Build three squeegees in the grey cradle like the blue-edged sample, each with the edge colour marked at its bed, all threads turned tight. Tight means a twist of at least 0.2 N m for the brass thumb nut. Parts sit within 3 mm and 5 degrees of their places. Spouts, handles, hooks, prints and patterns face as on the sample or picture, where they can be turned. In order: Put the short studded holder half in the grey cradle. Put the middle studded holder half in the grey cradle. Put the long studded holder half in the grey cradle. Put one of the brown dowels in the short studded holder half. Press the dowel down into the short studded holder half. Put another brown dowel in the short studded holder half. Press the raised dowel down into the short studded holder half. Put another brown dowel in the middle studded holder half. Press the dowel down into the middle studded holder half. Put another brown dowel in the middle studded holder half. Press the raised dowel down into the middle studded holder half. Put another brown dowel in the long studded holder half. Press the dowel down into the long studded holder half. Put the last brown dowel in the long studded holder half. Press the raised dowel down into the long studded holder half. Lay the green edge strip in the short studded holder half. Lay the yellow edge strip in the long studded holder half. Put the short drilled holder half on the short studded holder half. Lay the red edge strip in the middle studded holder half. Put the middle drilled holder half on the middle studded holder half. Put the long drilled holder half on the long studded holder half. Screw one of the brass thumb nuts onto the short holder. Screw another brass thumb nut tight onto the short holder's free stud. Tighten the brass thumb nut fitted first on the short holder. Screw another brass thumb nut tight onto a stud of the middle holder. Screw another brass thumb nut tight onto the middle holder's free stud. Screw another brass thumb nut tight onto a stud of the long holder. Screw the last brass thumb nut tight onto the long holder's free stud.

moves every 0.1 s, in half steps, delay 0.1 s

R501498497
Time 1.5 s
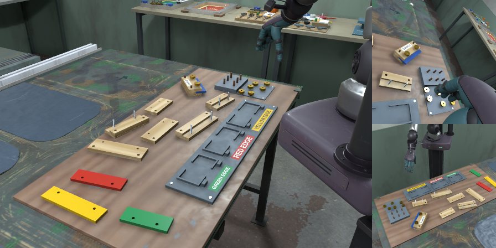C530 R567591518500600500462500593096t515488623i521606624m504606625r487607622l472604602e602478434

B505499500
B518497500
B533495500
B541494500
B537495499
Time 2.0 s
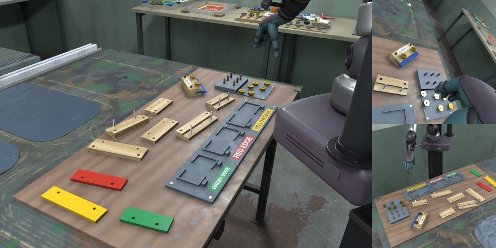C530 R565591526500600500462500593096t515488623i521606624m504606625r487607622l472604602e601478441

B524497499
hold
hold
hold
hold
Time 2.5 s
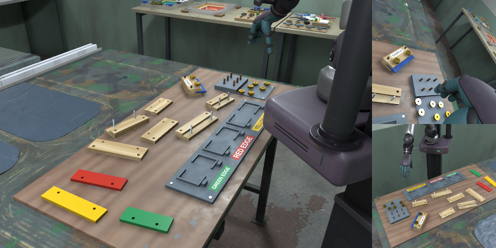C530 R563591535500600500462500593096t515488623i521606624m504606625r487607622l472604602e598478451

hold
hold
hold
hold
hold
Rr500499500
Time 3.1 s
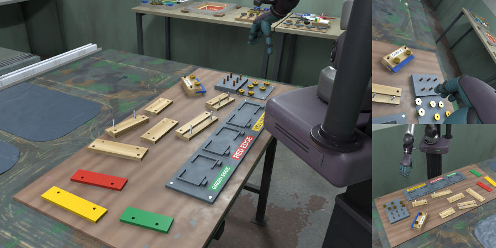C530 R563591535500600500462500593096t515488623i521606624m504606625r487607622l472604602e598478451

Ri501500500m501500500r500482501l500495503
Ri502500500r501452490l503467506
Ri502500500m502500500r502438461l507440489
Rr502456449l507443460
Rl502471455
Rr501498481
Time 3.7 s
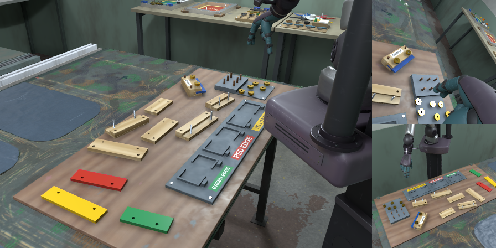C530 R563591535500600500462500593096t515488623i523606624m506606625r489542587l478544591e598478451

Rl500501489
Rr500500495l501500495
R498502501500498500500
R491510504499494498500
R480522510499486498500
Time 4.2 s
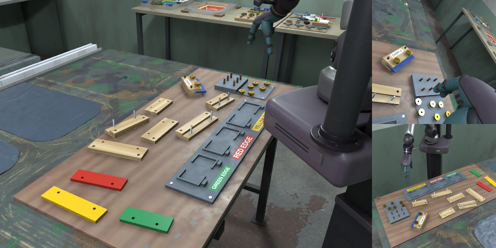C530 R562591535500600500462500593096t515488623i523606624m506606625r490540566l479539560e598478451

R467538520497478497500
R454552526497470499500
R444564532497464499500e532558593
R438570533500460500500e537570599
R435572532501460502500e537578599
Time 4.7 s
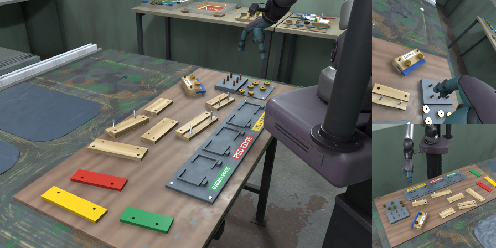C530 R556599539502600498449503586096t515488623i523606624m506606625r490540566l479539559e601484463

R434570530502464504500e532582593
R439566526502468504500e526580582
R448556522503474503500e522572569
R460542514503480503500e517558551
R475528508503488503500e511540532
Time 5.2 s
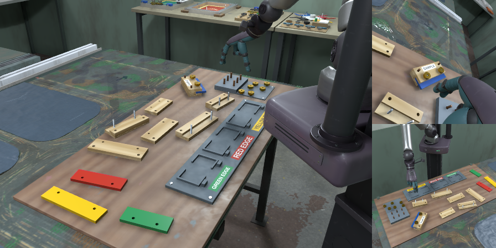C530 R543613545501600499429502570096t515488623i523606624m506606625r490540566l479539559e607500481

Re507522517
hold
hold
hold
hold
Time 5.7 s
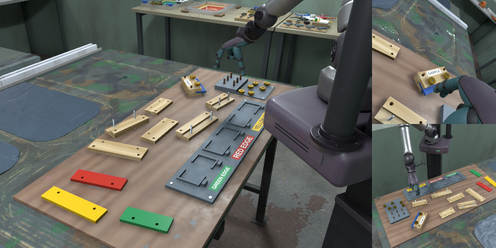C530 R540616547500600500425500567096t515488623i523606624m506606625r490540566l479539559e608505485

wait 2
R501498497
hold
R503496497
hold
R501498497
hold
Rt500501500i501499500m500499500
R497506499t500512501i500485501m500488500
R492518501i500485501
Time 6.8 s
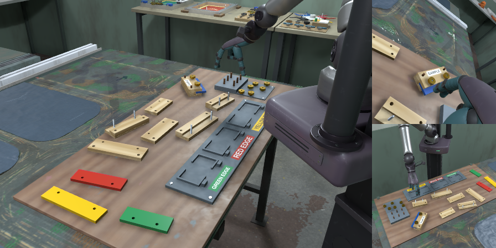C530 R540616547500600500425500567096t515488623i524604625m506606625r490540566l479539559e608504484

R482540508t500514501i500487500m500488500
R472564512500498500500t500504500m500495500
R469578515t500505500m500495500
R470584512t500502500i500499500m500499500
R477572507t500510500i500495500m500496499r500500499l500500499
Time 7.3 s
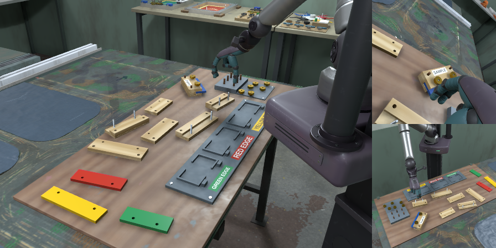C530 R535627549500600500425500566071t515503624i524588625m506591625r490540566l479539559e604510490

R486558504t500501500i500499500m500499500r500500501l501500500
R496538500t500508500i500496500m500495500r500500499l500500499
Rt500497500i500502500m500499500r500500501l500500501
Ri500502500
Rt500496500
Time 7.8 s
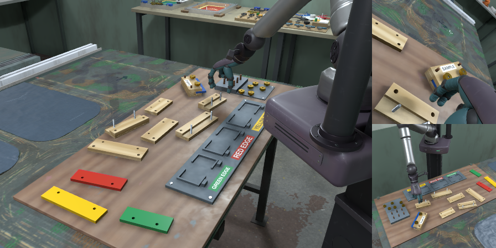C530 R533636550500600500425500566062t515509625i524585625m506587625r490540566l478539559e598517495

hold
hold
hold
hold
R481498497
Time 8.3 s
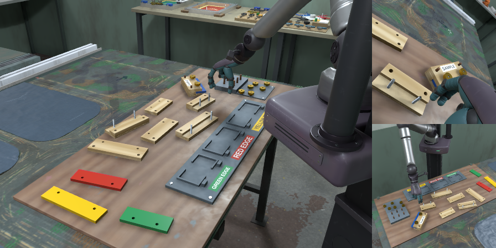C530 R533636550500600500425500566066t515506625i524587625m506588625r490540566l478539560e598517495

R459498495500498500500
R430498493500494500500
R414498491500492500500
R418498491500492500500
R434498493
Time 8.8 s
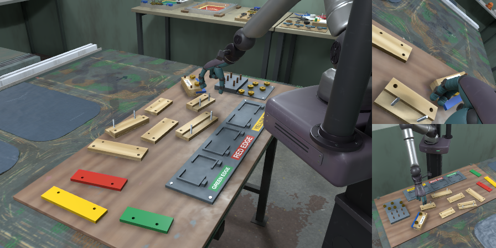C530 R522636549500600500423500564066t515506625i524587625m506588625r490540566l478539560e591518496

R459498495
hold
hold
hold
hold
R495498498
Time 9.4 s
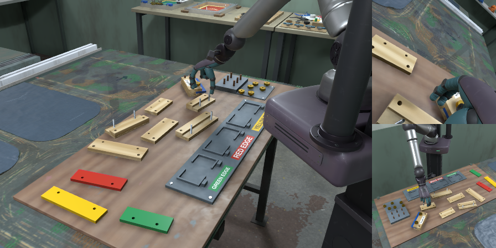C530 R515636548500600500422500563066t515506625i524587625m506588625r490540566l478539560e584518496

R490498498
hold
R495498498
hold
hold
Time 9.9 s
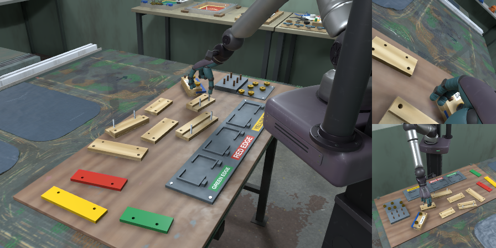C530 R514636548500600500422500563066t515506625i524587625m506588625r490540566l478539560e583518496

R502518499
R502540499
R501562497
R501568497
R501562497
R502546499
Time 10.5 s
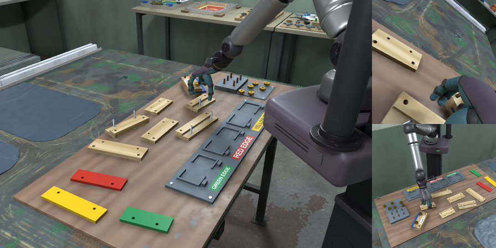C530 R514644548500600500422500563066t515506625i524587625m506588625r490540566l478539560e581523499

R502528499
hold
hold
hold
hold
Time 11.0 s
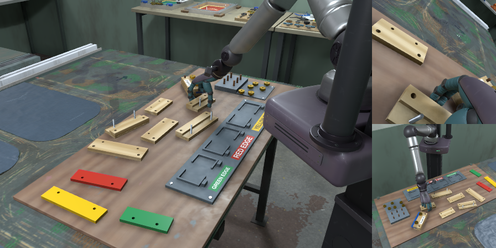C530 R514651548500600500422500562066t515506625i524587625m506588625r490540566l478539560e579528500

Rt500505500i500494500m500495500
hold
Rm500495500
R501498497t500504500i500495500m500495500
Rt500504500i500495500m500495500
Rt500499500i500495500m500496500
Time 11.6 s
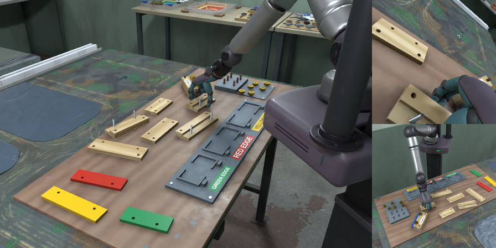C530 R514651548500600500422500563055t515511625i524581625m506582625r490540566l478539560e579528500

Rt500500499i500499500m501500500
Rt500506500i500499500m500499500r500500499l501500499
Rt501512500i500498500m500497500r500500497l501500497
Rt501513499i499496499m500495499
R502496499i499494500r500500497l501500497
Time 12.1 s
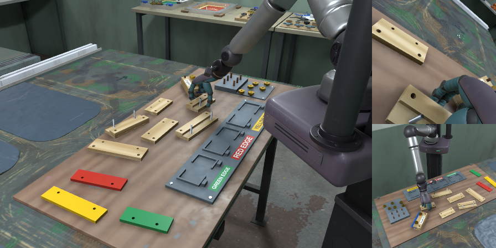C530 R514651548500600500422500563053t515512625i524579625m506580625r490540565l479539559e579528500

R502480499t500512499i499492500m500493499r500500497l501500497
R502456499r500500497
R502420499i500493499r500500497l500500498
R501392497r500500497l500500498
R501378497
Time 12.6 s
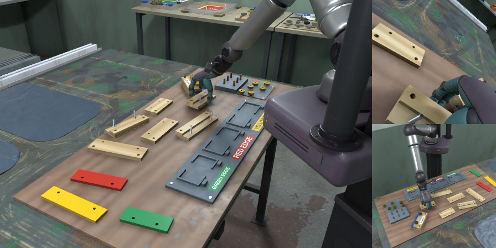C530 R514645548500600500422500563052t515512625i524578626m506579625r490540561l479539555e580524499

R501378497r500501498l500501498
R501398497
R501424497
R501454497t501513499r500501499l500501499
hold
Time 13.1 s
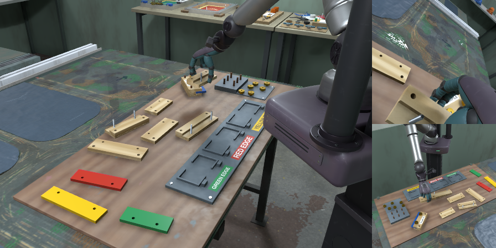C530 R514624547500600500422500563052t515512625i524578625m506579625r490540558l479540552e585510492

hold
Rr499501499l500501499
hold
hold
R499498498t502513499r500502499
R495500493
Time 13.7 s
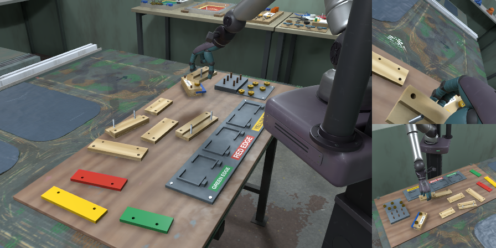C530 R514621548500600500422500563052t515512625i524578625m506579625r490542556l478542551e586509491

R488502481500498500500
R477506466500496500500
R466508449500494500500
R457510433499492498500
R449512420499492498500
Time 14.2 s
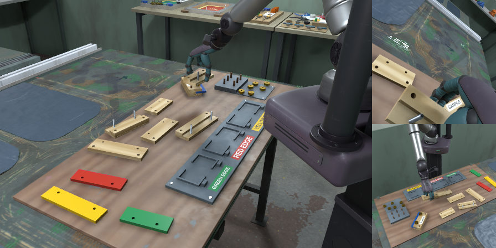C530 R510622542500600500421500561052t516512625i524578625m506579625r490543556l478542551e583508490

R443514407499490498500
R443516394497490499500
R444514382498488501500
R448516370497488499500
R454514363497488499500
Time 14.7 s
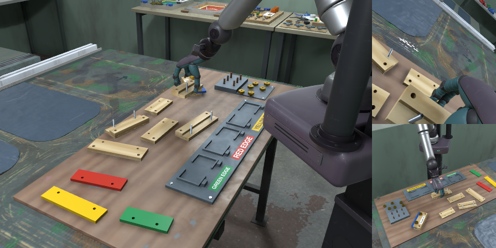C530 R499626522501600499417502555052t516512625i524578625m506579625r490543556l478542551e569503483

R459512357497490499500
R467510353497490499500
R477506351497492499500t500513498
R486504352497492499500
R497498354497494499500
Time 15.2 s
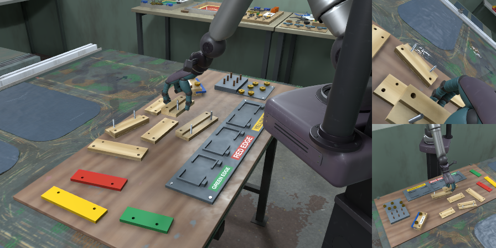C530 R491628493502600497413503549051t516512624i524579625m506579625r490543556l478542551e552497469

R508496358497494497500
R517492365e455470393
R525488373e464472389
R528484382497500497500e476472391
R532482391e491472400
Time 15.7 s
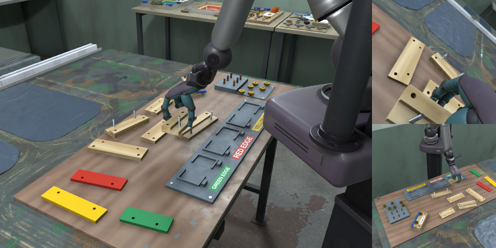C530 R494627466503600495411505546051t515512624i524579625m506579625r490543556l478542551e542491449

R536480405e501474409
R538482415e508476416
R538480425497502499500e513478423
R536482437e517480432
R534482447
